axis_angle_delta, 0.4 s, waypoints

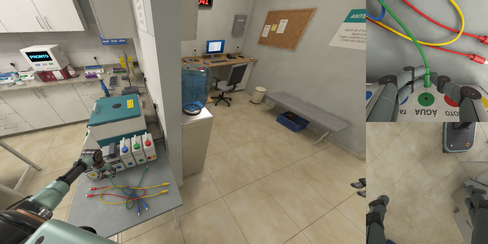R 395 -487 1302, 0 0 -100, 0 100 0, 126, tips 0 -75 146, 12 74 147, -12 74 147. L 378 579 879, 3 1 -100, -56 83 0, 5, tips 0 13 143, 12 -9 145, -12 -11 146. Base. Head 15 40. Camera 135 22 1655, 74 20 -64, 26 -97 0

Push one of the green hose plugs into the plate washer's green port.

right position: 0.0 0.0 0.0
left position: 1.6 1.0 0.0; rotation: 0.07 -0.27 -0.96 1.7; gripper: 0.0; thumb: 0.0 -3.3 -2.2; index: 0.0 2.7 -1.5; middle: 0.0 2.9 -1.6
base: 0.0 0.0 0.0
